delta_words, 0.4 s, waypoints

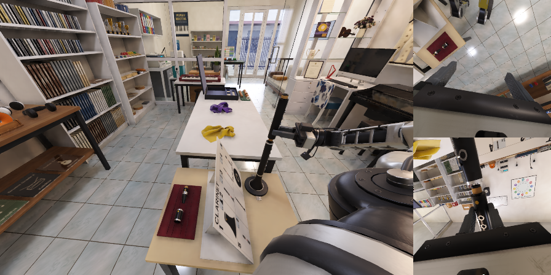R 277 290 473, -94 -1 33, -33 0 -94, 28. L -314 125 44, 0 100 0, -80 0 -60, 110. Base. Camera 654, 0 57 82, 100 0 0

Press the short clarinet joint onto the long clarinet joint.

R down 8 tipaway 0 close 28 L right 0 B500500500
